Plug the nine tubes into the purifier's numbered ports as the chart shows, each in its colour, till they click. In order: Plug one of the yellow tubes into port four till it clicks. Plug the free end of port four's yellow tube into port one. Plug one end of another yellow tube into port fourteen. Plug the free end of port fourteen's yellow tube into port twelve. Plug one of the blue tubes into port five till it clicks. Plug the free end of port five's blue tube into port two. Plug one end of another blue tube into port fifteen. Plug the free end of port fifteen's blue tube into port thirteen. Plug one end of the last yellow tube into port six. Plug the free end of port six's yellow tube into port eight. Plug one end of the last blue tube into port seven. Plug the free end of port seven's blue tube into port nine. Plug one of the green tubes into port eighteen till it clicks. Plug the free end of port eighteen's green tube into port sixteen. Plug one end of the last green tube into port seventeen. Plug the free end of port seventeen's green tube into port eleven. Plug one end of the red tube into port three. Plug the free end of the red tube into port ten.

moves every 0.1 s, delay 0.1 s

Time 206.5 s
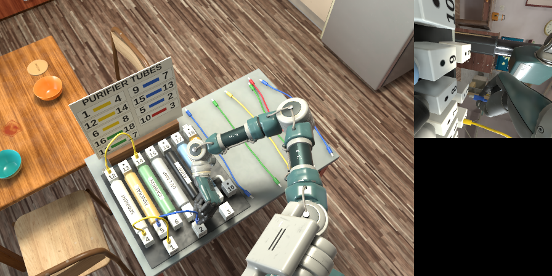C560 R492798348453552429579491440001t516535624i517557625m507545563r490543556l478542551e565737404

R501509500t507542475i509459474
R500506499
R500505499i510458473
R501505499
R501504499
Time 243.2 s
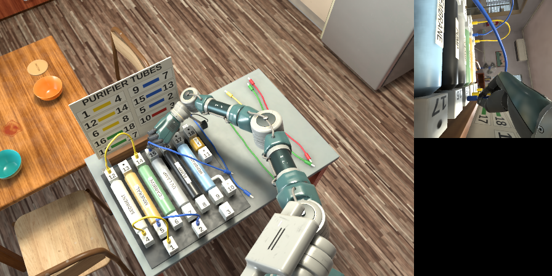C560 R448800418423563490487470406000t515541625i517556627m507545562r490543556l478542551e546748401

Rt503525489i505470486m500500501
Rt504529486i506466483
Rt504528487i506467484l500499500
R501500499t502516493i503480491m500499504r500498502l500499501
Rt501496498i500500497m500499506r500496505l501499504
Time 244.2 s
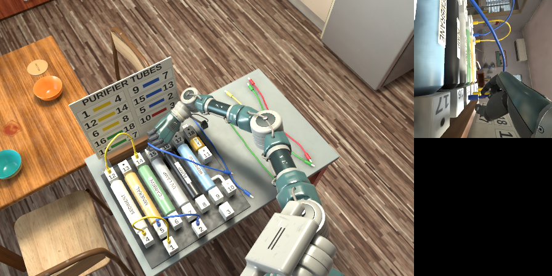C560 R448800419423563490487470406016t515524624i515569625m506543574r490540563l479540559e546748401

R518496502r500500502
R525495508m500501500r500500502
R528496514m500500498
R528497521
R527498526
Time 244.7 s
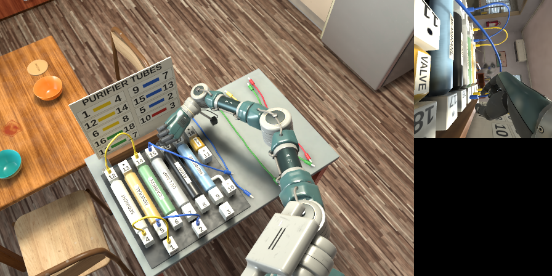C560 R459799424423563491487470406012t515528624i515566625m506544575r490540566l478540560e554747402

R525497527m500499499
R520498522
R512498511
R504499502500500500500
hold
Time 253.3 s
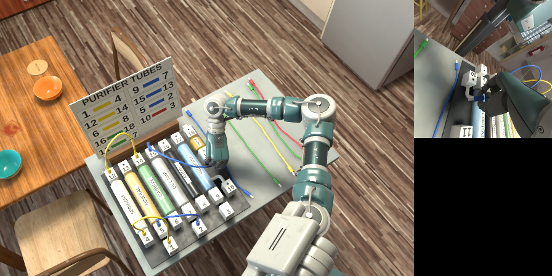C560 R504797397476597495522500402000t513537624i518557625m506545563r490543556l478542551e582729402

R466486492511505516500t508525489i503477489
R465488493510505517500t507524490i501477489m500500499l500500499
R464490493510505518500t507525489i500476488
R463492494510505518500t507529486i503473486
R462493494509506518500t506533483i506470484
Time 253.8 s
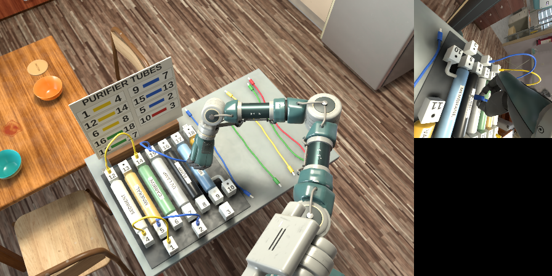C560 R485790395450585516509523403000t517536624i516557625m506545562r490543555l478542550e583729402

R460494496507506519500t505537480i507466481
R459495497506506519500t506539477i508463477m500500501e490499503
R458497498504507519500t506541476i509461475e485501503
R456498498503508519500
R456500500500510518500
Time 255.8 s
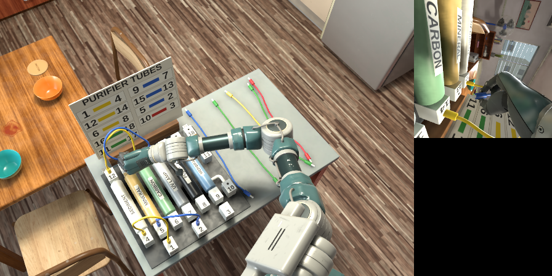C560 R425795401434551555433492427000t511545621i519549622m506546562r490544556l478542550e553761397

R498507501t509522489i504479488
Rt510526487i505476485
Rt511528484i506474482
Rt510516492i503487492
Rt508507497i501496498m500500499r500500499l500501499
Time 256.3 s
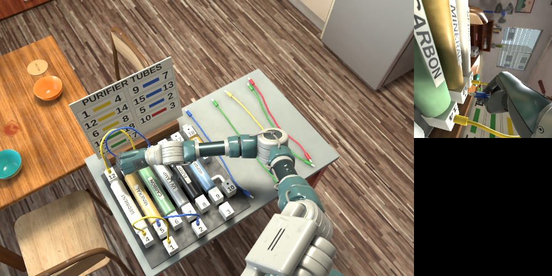C560 R424798402438555556427488432000t509553617i519538617m506546562r490544556l478542550e552764395

Rt507503499i500500501
R500499498
Rt508505499m500499501l500499501
R501498497501499500500i501497499r500500501
R504491496505495501500
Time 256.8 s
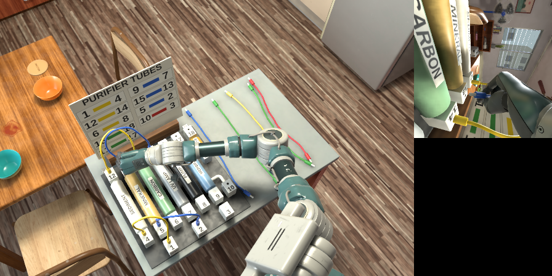C560 R424798402438555556428489432000t509552618i519541619m506545562r490544555l478542550e552764395

R508483494509490502500t507506498i500496498
R512481493512487502500i498497498l501500500e511464516
R515484492512486500500
R519487492512486498500
R522489493512486497500t508509496i502491495e510448513
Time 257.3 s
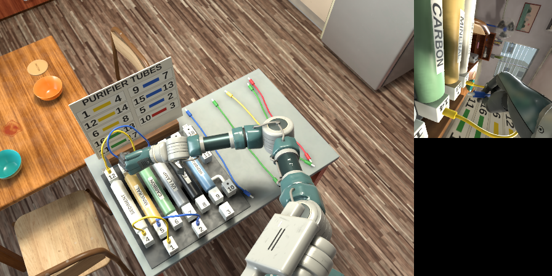C560 R428791399427545552442500419000t509553618i519541620m506545562r490544556l478542551e557748402

R524492494511487496500t509513493i503488492e511460508
R524493494509489495500t509517491i503485490e515475504
R527494491508489493500t510522486i504481486
R532494490509488490500t510522486
R541495493509488488500t511523485i505481486
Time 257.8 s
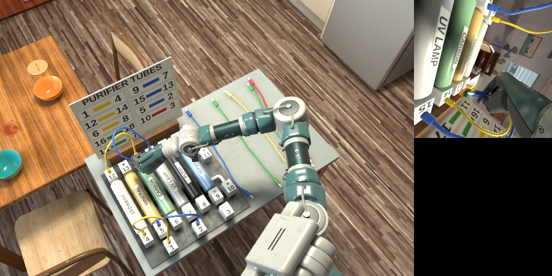C560 R441787397421543543461519410000t509554617i520538617m506545562r490544556l478542551e566735404

R548496497508490487500t511523485
R553498501505493486500i504482486
R554500505503496486500
R554503508500498486500
R553506511497500487500
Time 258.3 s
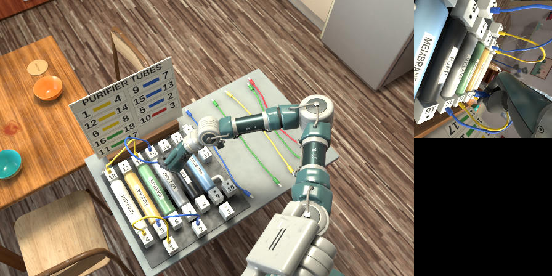C560 R466787397427556538480535409000t509555617i520536616m506545562r490544556l478542551e585730401

R552507514494501488500
R552509517492501488500
R551511518490501489500
R549514519488500491500
R547519520486500492500
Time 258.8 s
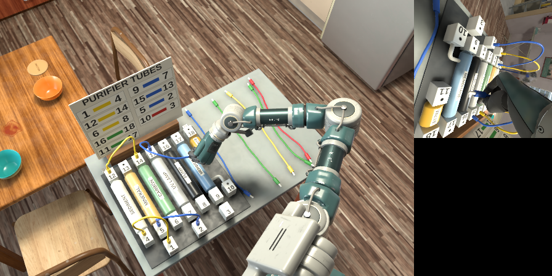C560 R493792405439574530485526405000t509556616i520536616m506545562r490544556l478542551e599727395

R545525520485499493500
R539531517485497493500
R531536512486495493500t510521487
R521537506490495494500
R513534502495497496500
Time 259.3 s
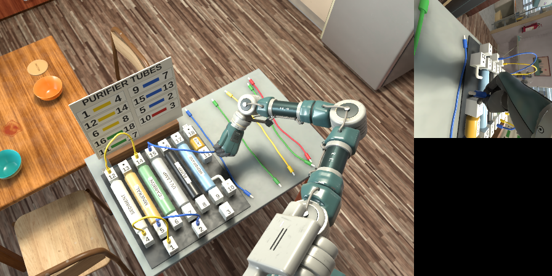C560 R512808413448585506492503400000t509557616i520536616m506545562r490544556l478542551e597729396

R507523499
R503511498500500499500
hold
hold
hold
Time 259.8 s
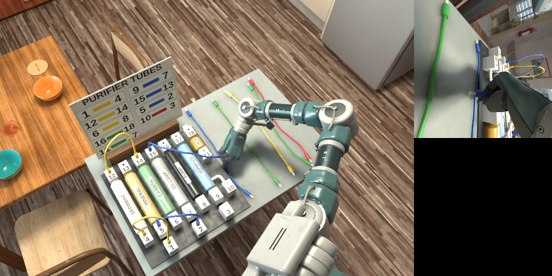C560 R515816413450587503494500400000t509557616i520536616m506545563r490544556l478542551e594730397

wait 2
R500502499t510519487i504483487
R500505499t508509495i501493495m500500502r499499502l500499501
R501505499t505488504i498513505m500499504r500498506l501498505
Rt506473508i496528509m500499509l501498508
Rt506472508i496530509m500499507
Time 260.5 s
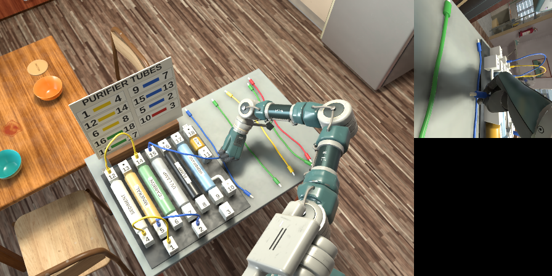C560 R515818413450587503494500400000t509553617i519540617m506544565r490542560l479540554e594731398

R500499498t506476507i495532508m500500508r500500502
Ri496522504r500500502l500500502
Ri499503500
Ri500495499m500500501r500500502
hold
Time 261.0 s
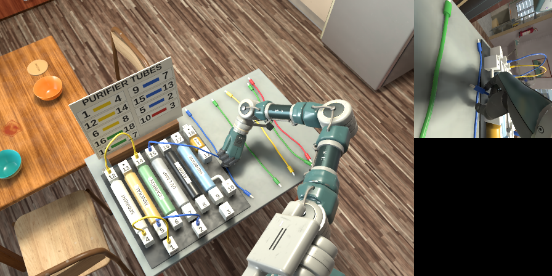C560 R515818413450587503494500400015t515528624i515571626m506544574r490542564l479539559e594731398

Ri500496500r500499501
Rr500499501
hold
Rr500499501
hold
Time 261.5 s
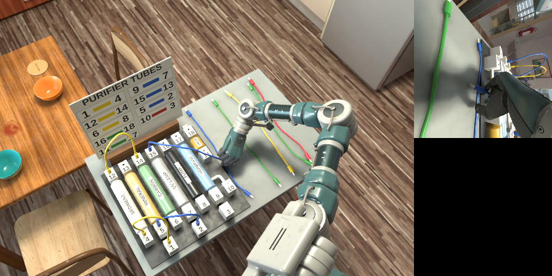C560 R515818413450587503494500400013t515527624i515566626m506544575r490541565l479539560e594731398

R501499499500500499500
R502495499500499493500
R503491499499499486500
R503489499499498482500
R503489500500498481500e484499507
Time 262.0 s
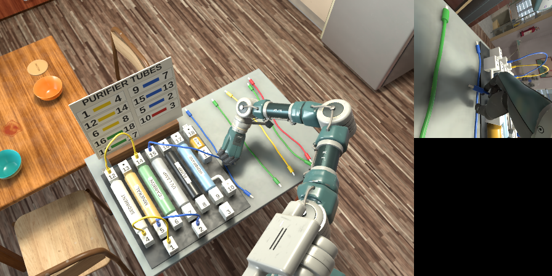C560 R516816413461592502495500400013t515527625i515566626m506544575r490540566l479539560e591731399

R503489500500498480500
R503489500500498480500
R504491499499498481500
R504491499499498481500
R504490499500498481500
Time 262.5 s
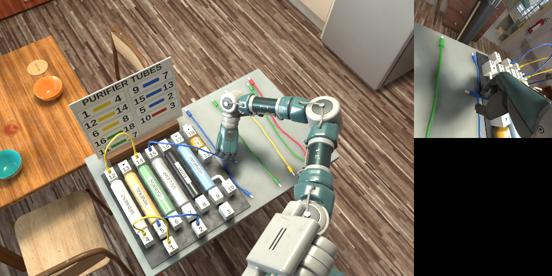C560 R519811413494600500499500400013t515527625i515566626m506544575r490540566l479539560e582731402

R503491499500498482500
R502494499500499488500
hold
hold
hold
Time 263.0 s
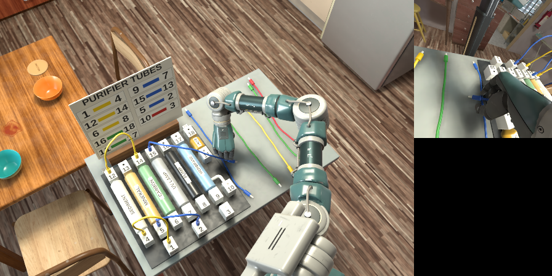C560 R521809414515599500501500400013t515527625i515566626m506544575r490540566l479539560e576732403

hold
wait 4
R501500495500497503500
R501502492500495506500
R501503490500493508500
R501503491499493508500
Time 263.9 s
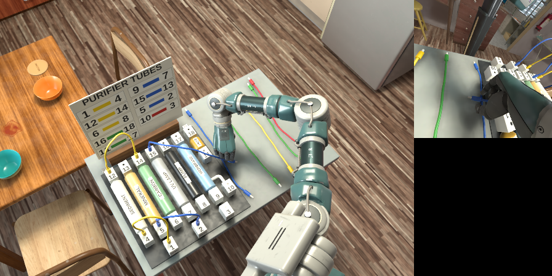C560 R521809412509600500505500400013t515527625i515566626m506544575r490540566l479539560e578732403

R500507494
R501512497500498502500
R501514498
R501512499
R500508499
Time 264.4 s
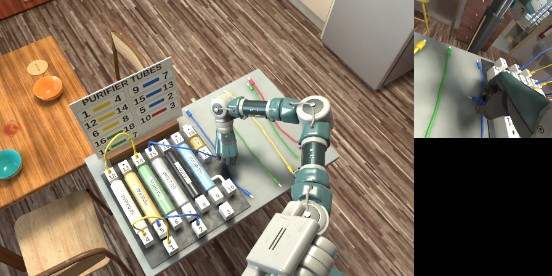C560 R521814410503600500511500401013t515527625i515566626m506544575r490540566l479539560e578733402

R500505499
hold
R501500498
hold
hold
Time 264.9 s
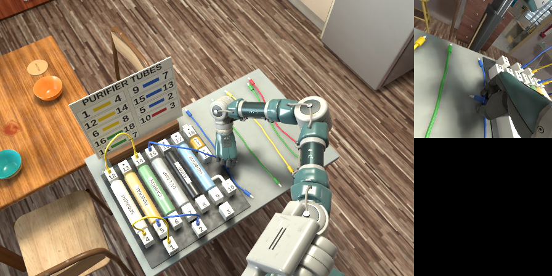C560 R521817410503600500511500401013t515527625i515566626m506544575r490540566l479539560e578733403

hold
hold
R500499499
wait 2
Rt500505500i501494500
hold
Rt500505500i501493500
Rt500505500i501493500
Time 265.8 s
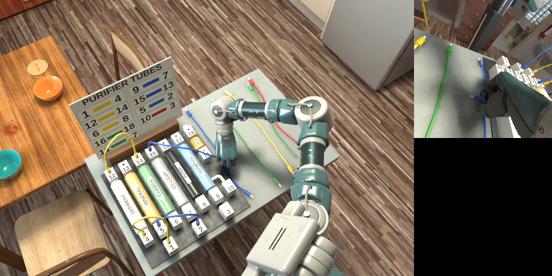C560 R521816410503600500511500401005t515532625i516560626m506544575r490540566l479539560e578733403

Rt500505500i501494500
Rt500501499i500497499
Rt501510496i502489495m500500498r500501499l500500499
Rt502520492i503480491m500500497r500500497l500500497
Rt503526489i505475488m500500497l501500497
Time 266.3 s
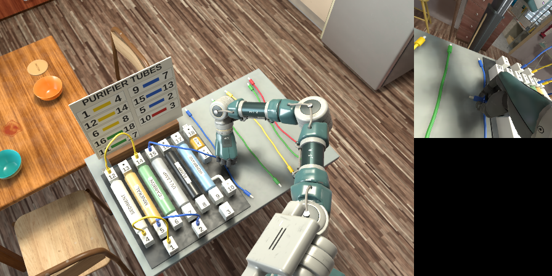C560 R521816410503600500511500401001t515534624i516556625m506544573r490540565l479539559e578733403

Rt503525490i505476489m500500497r500500497
Rm500500497r500500497l501501498
Rm500500497l500500498
Rm500500497r500500497l500500498
Rm500500497r500500497l500500498
hold
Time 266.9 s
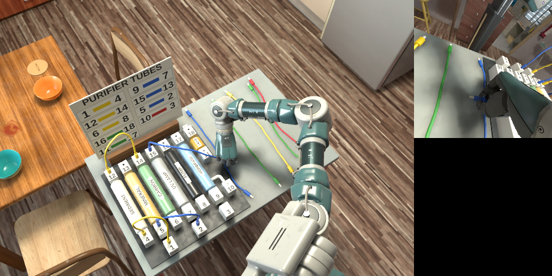C560 R521816410503600500511500401001t515534624i516556625m507544568r491540560l479540555e578733403

R500498499m500500497r500501498l500501498
R500493498501500501500
R498485496502501503500
R492477491505501505500m500501497r499501498l500501499
R485472486507501508500
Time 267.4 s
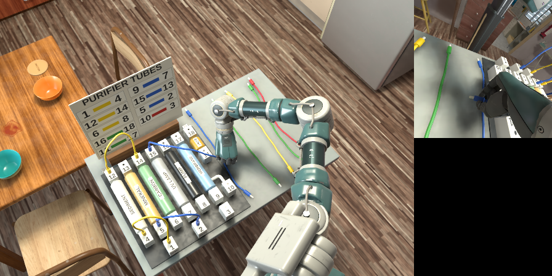C560 R520813410501600502510502401001t515534624i516556625m507544565r491541558l479541552e581732402

R476471480509502511500
R470473476510503514500r500502499l500500499
R465477475511504515500
R463481477510504516500
R462485479508505517500
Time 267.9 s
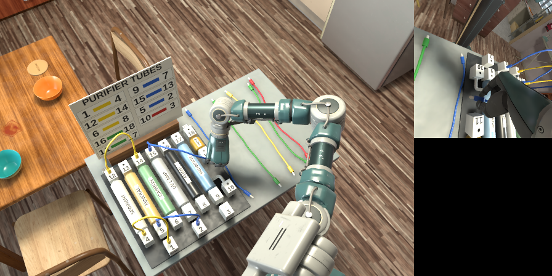C560 R505800400481596519504520402001t515535624i516556625m507545562r490543556l478541551e587729400

R461487482507505518500
R460488484505506518500
R459489487504507518500
R458491490502509517500e490499504
R457491493501509517500
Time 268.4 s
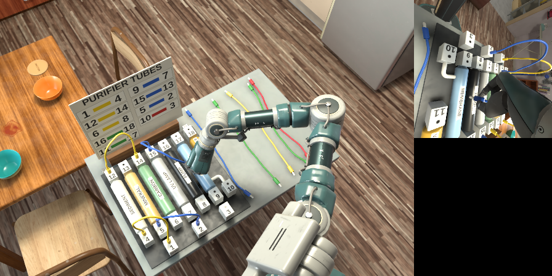C560 R484793393456584532485528405001t515535624i516556625m507545562r490543556l478541551e584729401

R455491496499510517500
R455493498498511516500
R454495501497512515500
R454496503496513515500
R453497506496514514500
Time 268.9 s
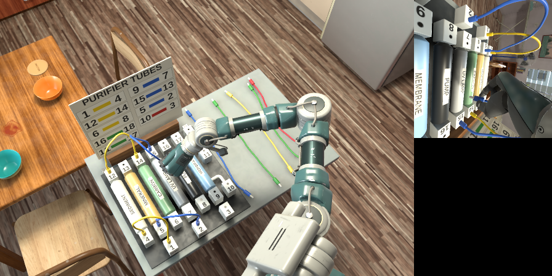C560 R460790393442571540461518410001t515535624i516556625m507545562r490543556l478541551e573731404

R452499507495514512500
R451501508494514511500
R451505509494515510500
R453510510494516509500
R457515510494515508500
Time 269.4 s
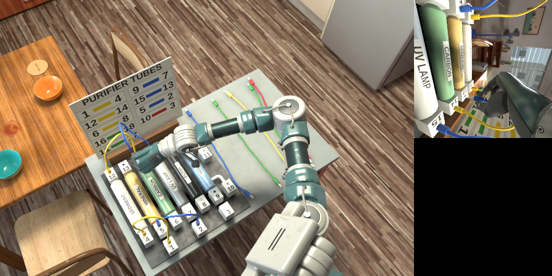C560 R435790398440564548438500422001t515535624i516556625m507545562r490543556l478541551e555739404

R468520509495512506500
R480521507497509504500
R491514504499505502500
R498506501
hold
